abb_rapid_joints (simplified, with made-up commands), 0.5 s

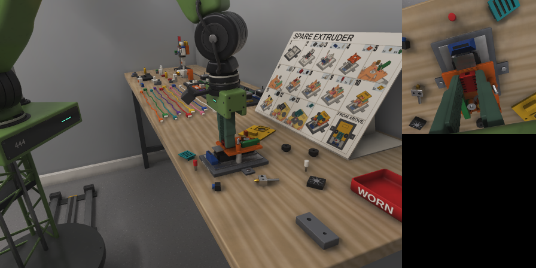R joints 7 39 114 4 26 -42, 776 -74 48, 1 3 -100, -52 85 2, 21. Torso joints 597. Base. Camera 846 -644 317, -21 90 -38, 98 20 -7
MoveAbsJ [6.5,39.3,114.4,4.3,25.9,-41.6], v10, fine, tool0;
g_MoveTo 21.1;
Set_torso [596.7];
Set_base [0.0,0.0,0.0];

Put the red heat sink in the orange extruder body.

MoveAbsJ [5.9,39.4,114.5,0.5,25.6,-37.5], v40, fine, tool0;
g_MoveTo 17.3;
Set_base [0.0,-0.1,0.0];
